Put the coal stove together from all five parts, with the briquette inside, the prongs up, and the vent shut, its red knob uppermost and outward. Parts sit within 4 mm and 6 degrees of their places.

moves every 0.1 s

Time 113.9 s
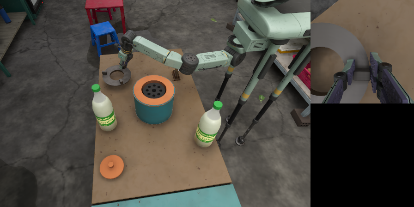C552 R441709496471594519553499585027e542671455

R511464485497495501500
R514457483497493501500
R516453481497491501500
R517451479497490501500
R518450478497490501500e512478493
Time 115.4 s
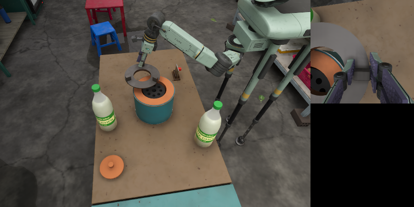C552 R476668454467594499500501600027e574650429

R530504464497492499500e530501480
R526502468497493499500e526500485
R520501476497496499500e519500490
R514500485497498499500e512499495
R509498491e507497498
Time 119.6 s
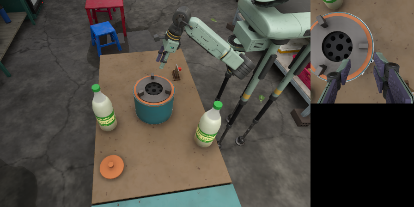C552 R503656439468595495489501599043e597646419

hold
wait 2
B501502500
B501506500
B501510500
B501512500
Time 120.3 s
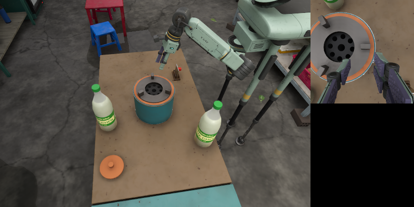C552 R503656436468595495489501599043e597646417

B501515500
B501518500
B502521500
B502523500
B502526499
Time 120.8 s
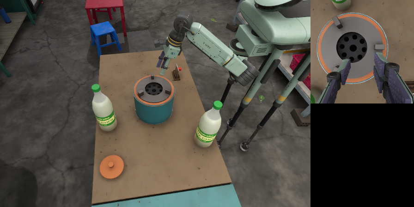C552 R504656426468595495489501599043e597646407

B502529499
B503531500
B503533500
B503535500
B503537500
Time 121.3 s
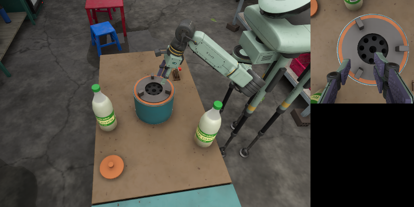C552 R505656411468595495489501599043e598646390

B503539499
B503540499
B503541500
B504543500
B504544499
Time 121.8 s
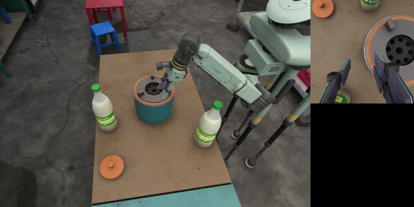C552 R506656388468595495489501599043e600646368

B504544499
B503545500
B503546500
B504547500
B504546499
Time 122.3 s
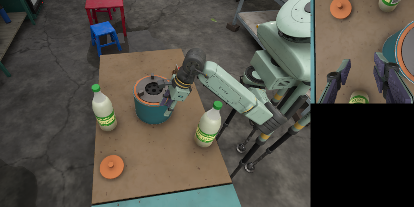C552 R508656363468595495489501599043e601646344

B504546499
B504546499
B504545500
B504544500
B503542500
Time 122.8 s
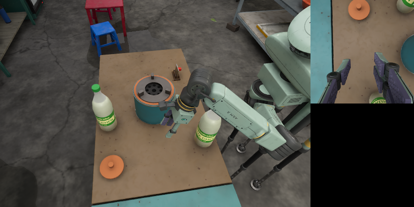C552 R509656339468595496489501599043e602646320

B503541499
B503540499
B503538500
B503536500
B503535500
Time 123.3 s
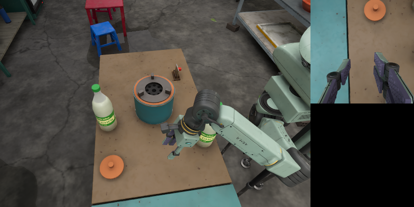C552 R510656319468595495489501599043e603646299

B503532500
B503529500
B502527499
B502525499
B502522500
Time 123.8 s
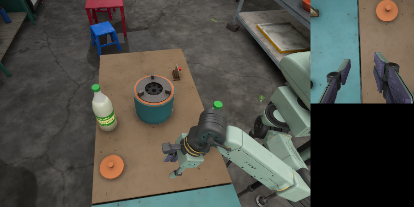C552 R511656303468595496490501599043e604646283

B502519500
B501517500
B501514500
B501511500
B501507500
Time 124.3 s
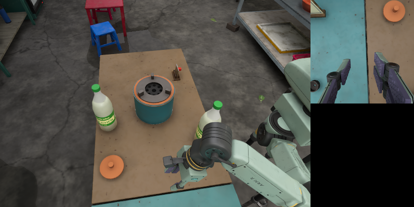C552 R511656294468595496490501599043e604646275

B500504500
hold
hold
hold
hold
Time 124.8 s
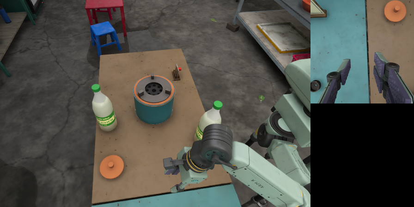C552 R511656294468595496490501599043e604646274

hold
R496503502
R489508506499501500500
R479516511498502500500
R472523515497503500500
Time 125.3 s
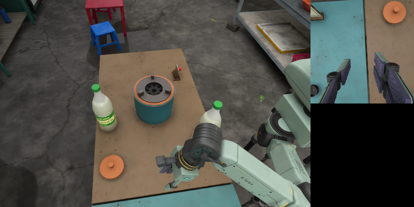C552 R505661297468595494491503600043e601646274

R466528518496503500500
R463530519495504500500
R461530520496505501500
R461529519497505502500
R461530520498506502500
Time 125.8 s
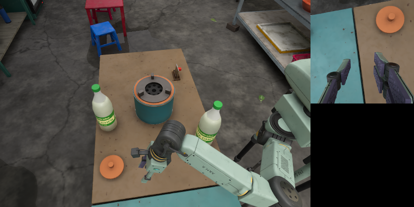C552 R485676307467594490500510599043e585651280

R461531521500506502500
R461531521502506503500
R461530520504507503500
R461530520506507502500
R462530520506506502500
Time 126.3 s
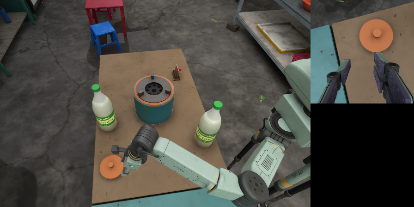C552 R464693318464593500511504599043e569660288

R464528519505505502500
R468525517504504501500
R476518512502503501500
R485511507
R493505503
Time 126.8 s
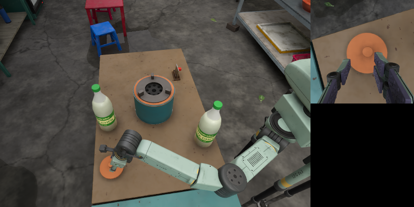C552 R451703325463593506517500599043e559668297

hold
hold
hold
R498504502
R496509505
R493517508
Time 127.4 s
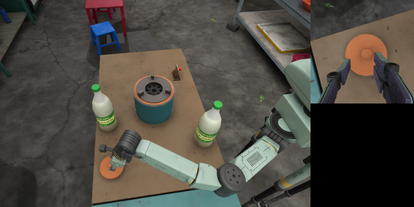C552 R450705326462592506517500599043e558669297

R491523509
R491524507
R491520505
R494515502
R495512501
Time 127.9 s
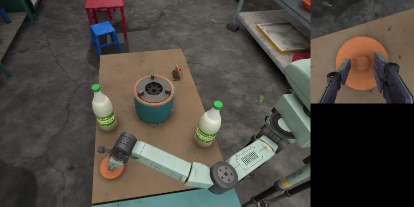C552 R446715329463593506517500599043e555674301

R497507500500501500500
hold
hold
hold
R500500500500500500460
R500500500500500500460
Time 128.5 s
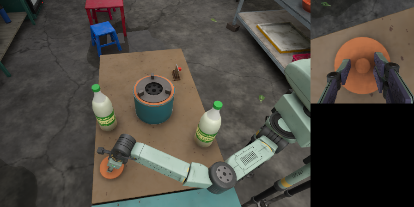C552 R445717329463593507518500598043e554675301

R500500500500500500460
R500500500500500500461
hold
hold
hold
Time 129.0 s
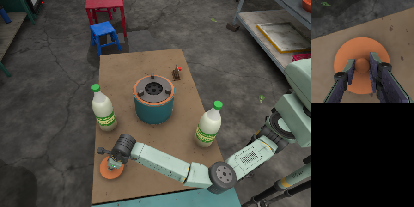C552 R445717329463593507518500598025e554675301

hold
hold
hold
hold
hold
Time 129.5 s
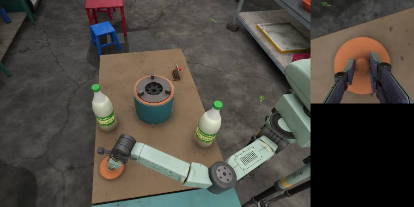C552 R445717329463593507518500598025e554675301

R500494500
R501488501
R504483505
R508479510
R515471517
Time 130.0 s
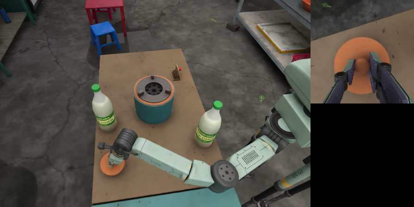C552 R447710332463592507517500598025e555672301

R520464524
R523458528
R524458528
R525458528500500500500e505480503
R525459528
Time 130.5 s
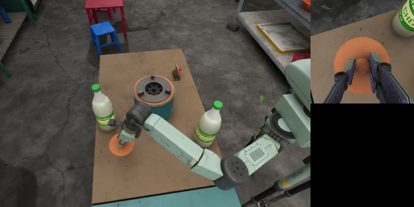C552 R460688347462592506517500598025e558660301

R524458528
R524457530
R525459531
R525461533
R524466536e495489517
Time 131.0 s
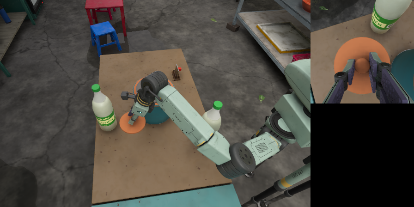C552 R473666363462592506517500598025e560648306

R524469540e493492520
R523478544e494490522
R523485549
R521493551
R520500552
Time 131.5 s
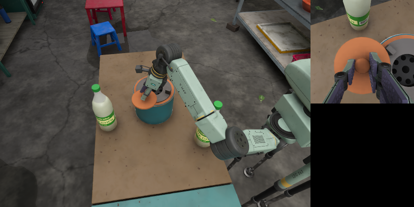C552 R485658389462592506517500599025e557642319

R519505552
R518506551e488504530
R517507549e485510532
R515508544e489507529
R511505532
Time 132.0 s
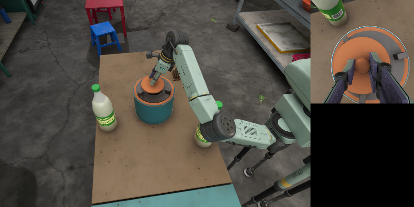C552 R494661414462592506517501598025e551644335

R507503520
R504501510
hold
hold
hold
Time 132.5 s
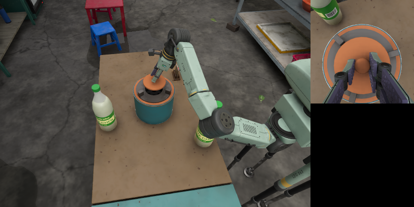C552 R496662418462592507517500598025e551643339

R499504500
R498509500
R498516500
R499520499
R500519499
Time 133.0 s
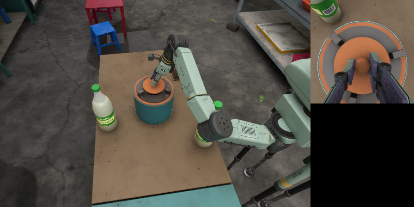C552 R495669418462592506517500598025e550646337

R500514500
R500511500
R500508500
R500505500
hold
R500501500
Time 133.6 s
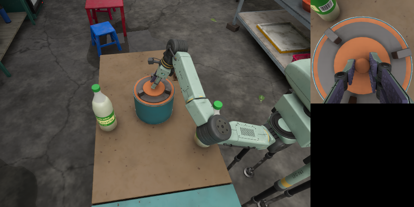C552 R495673418462592507517500598025e549649335

hold
R500501500500500500514
hold
hold
hold
hold
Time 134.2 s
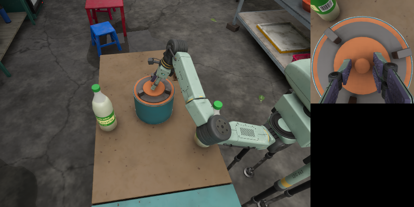C552 R495674418462592507517500598039e549649335

hold
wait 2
R503494500
R506487499500500500496
R510479496
R514474492501500500500
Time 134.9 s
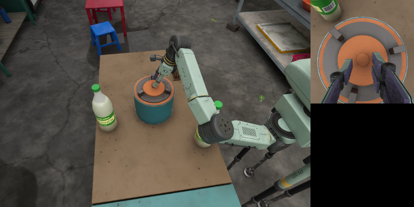C552 R498667417462592507517500598035e550646335

R521471483502500498500
R528471475502500497500
R530475469500500499500e512492473
R528481469498500502500e513492475
R520487477e511494481
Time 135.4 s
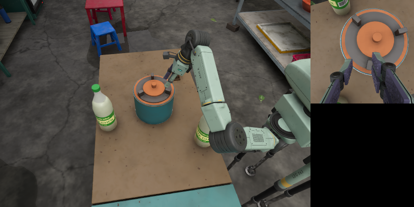C552 R512654403462592508518499598035e556641323

R513492486498499500500e507496490
R506497493
R502500497499500500500
hold
hold
hold
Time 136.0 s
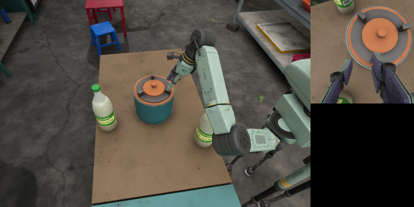C552 R514653400462592506517500599035e558640320

B495496499
B485489497
R501499502 B474480495
B465473494
B458468493
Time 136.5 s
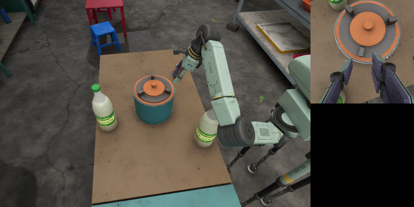C552 R521653409462592507518500598035e566640330

B453464492
B450462491
B449462491
B450463491
B455466492
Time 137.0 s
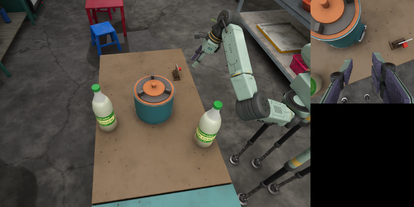C552 R549653440462592508522500598035e589640357

B462471493
B469476494
B479484496
B489492498
hold
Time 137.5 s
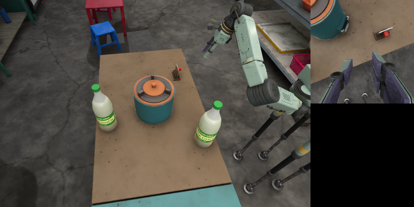C552 R564653456462592508523501597035e603640372

hold
hold
hold
hold
hold
R500501501
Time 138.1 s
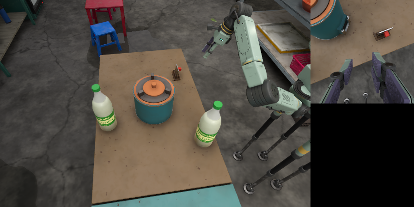C552 R563653455462592509523500597035e602640372

R499504505
R497509510501498499500
R495517519503496498500
R492525527504495497500
R491531534506494496500
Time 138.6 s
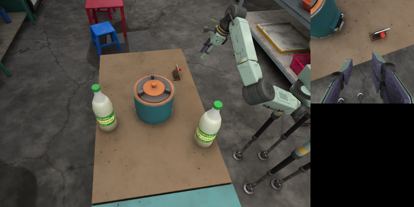C552 R561660463464593510519496598035e599642377

R490534537508493496500
R490536537508491497500
R490536533506490499500
R491536528502490504500e491513520
R492532521498491510500e494508520
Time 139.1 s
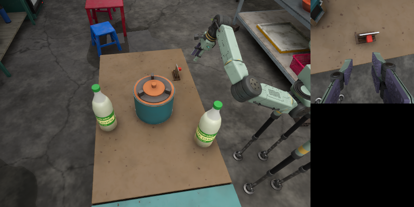C552 R556679481465593513502486599035e593650388

R493528517495491514500e496506522
R494523514493492515500e496507524
R494522512493493515500e497505525
R494523513493493515500e499503526
R494524513494494514500e500504528
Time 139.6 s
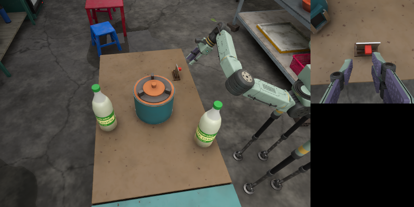C552 R552692489441580496489497599035e591653401

R495525514495494512500e501505528
R495522512497496508500
R497515509499498504500
R499507504
hold
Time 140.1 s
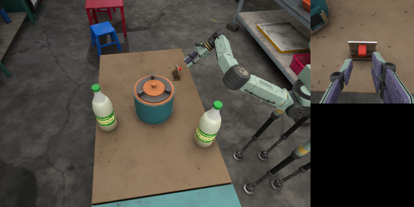C552 R550702494432572488483500599035e591655411

hold
R497503499
R493507498
R488513497500501500500
R485516497
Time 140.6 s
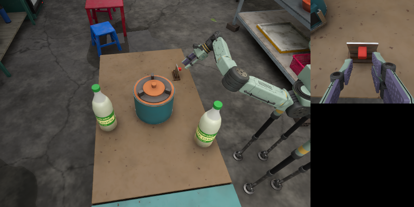C552 R547706493432572489484500599035e591657410

R485516498501501500500
R486515498
R489511498
R492508499
R496505500
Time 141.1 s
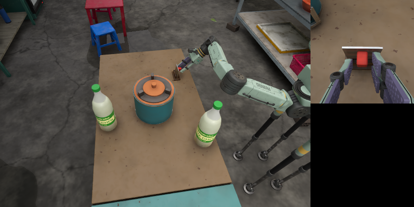C552 R541712492432572490485500599035e589661409

R499502500
hold
hold
R500500500500500500465
hold
hold
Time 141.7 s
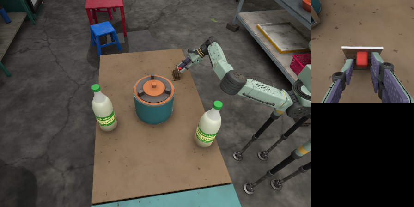C552 R541712492431572490485499599031e589661409

hold
hold
hold
hold
hold
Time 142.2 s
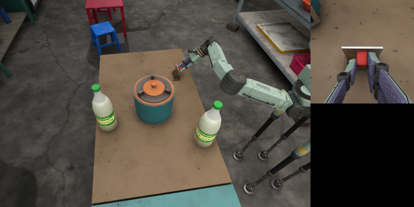C552 R541712492431572490485500599019e589661409

hold
hold
R500493500
R501487500
R501484499
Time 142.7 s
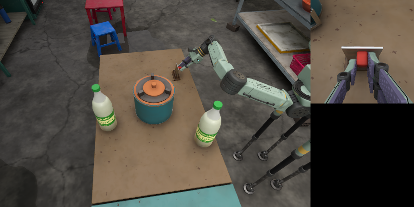C552 R541710492431572490485500599018e589660408

R499485497500498500500
R495486491500492500500
R491488485500487500500
R488491481499485500500
R488492481499483500500
